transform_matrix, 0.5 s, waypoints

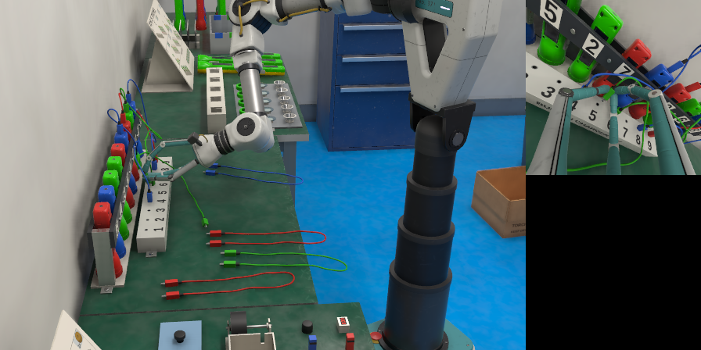R 612 -371 92, 80 -43 -42, -39 -90 18, 7, tips 0 -14 199, 7 5 198, -6 5 198. Base. Camera 1041 1111 863, -41 -79 -45, -89 46 0
matrix: 0.456 -0.394 0.798 0.612 -0.020 -0.901 -0.433 -0.371 0.890 0.182 -0.419 0.092; gripper: 0.007; thumb: 0.000 -0.014 0.199; index: 0.007 0.005 0.198; middle: -0.006 0.005 0.198
base: 0.000 0.000 0.000

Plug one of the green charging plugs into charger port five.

matrix: 0.456 -0.397 0.797 0.612 -0.030 -0.901 -0.432 -0.371 0.890 0.173 -0.423 0.092; thumb: 0.000 0.008 0.192; index: 0.000 -0.011 0.192; middle: -0.002 -0.010 0.194
